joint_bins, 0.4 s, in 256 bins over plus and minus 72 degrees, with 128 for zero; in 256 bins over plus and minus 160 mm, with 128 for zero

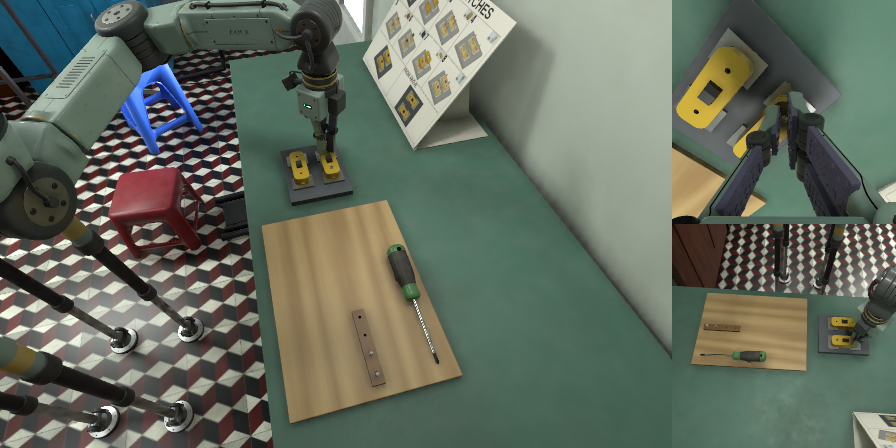R joints -77 97 81 101 -100 -97 14, 678 215 55, 0 -1 -100, 64 77 -1, 6. Torso joints 547. Camera 651 -358 552, 5 58 -81, 99 -11 -2

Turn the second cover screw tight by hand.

130 125 126 126 131 124 208 0 128
